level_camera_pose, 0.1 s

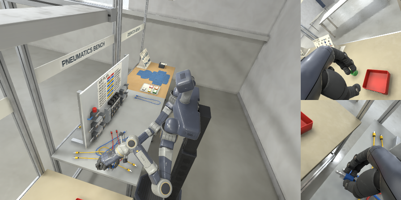R -119 1137 741, -4 99 -14, -100 -3 4, 9, tips 15 35 124, 23 60 125, 6 59 125, -10 43 56, -22 42 51. L -146 893 580, -19 98 -8, 89 21 40, 27, tips 15 -26 124, 23 -68 125, 6 -68 125, -10 -40 66, -22 -39 60. Base. Camera 2047, 8 55 83, 99 -14 0
R470784435496599486400497504009t500500500i500500500m500500500r500500500l500500500 L463723395481598492589521540027t500500500i500500500m500500500r500500500l500500500 B500500500

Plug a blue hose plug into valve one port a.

R471775438492597475401494509000t502523491i498489496m499488495l501499500 L464723395481598492589521540027l500499500
